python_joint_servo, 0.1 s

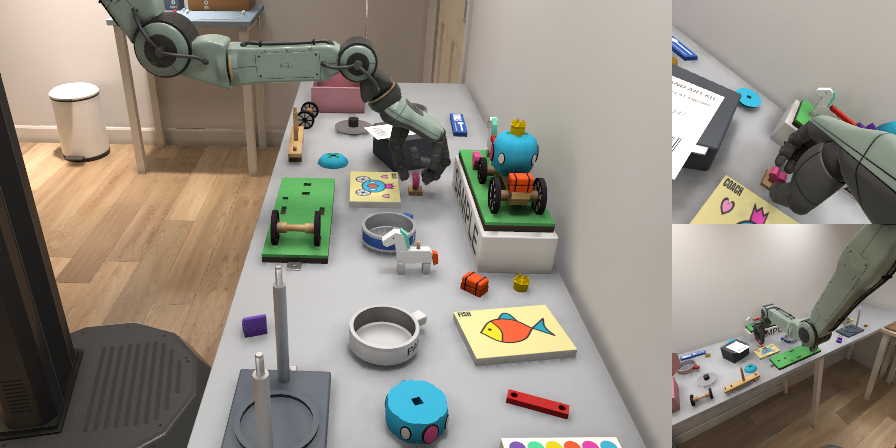R joints 11 24 68 -1 -56 2, 737 -115 46, -1 0 -100, 98 -22 -1, 25, tips 20 34 149, 30 78 150, 8 78 150, -14 48 80. Torso joints 718. Base. Camera 382 -1191 558, 15 86 -49, 98 -17 0
arm.servo_j([0.199, 0.426, 1.192, -0.017, -0.980, 0.028])
arm.gripper.move(0.025)
arm.move_thumb(0.020, 0.034, 0.149)
arm.move_index(0.030, 0.078, 0.150)
arm.move_middle(0.008, 0.078, 0.150)
arm.move_ring(-0.014, 0.048, 0.080)
torso.move(0.718)
base.move(0.000, 0.000, 0.000)

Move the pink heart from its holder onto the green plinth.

arm.servo_j([0.200, 0.422, 1.170, -0.013, -0.945, 0.022])
arm.move_thumb(0.019, 0.034, 0.149)
